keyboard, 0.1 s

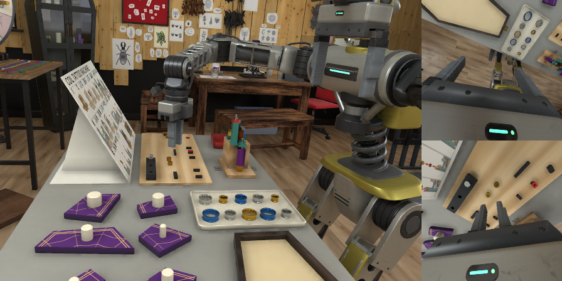R -81 304 930, 1 100 0, 44 0 90, 23. L 217 64 564, 0 100 0, -35 0 94, 110. Base. Camera 383, 2 30 95, 100 -7 0

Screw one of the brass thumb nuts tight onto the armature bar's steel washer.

R> a3 f7 s1 q1
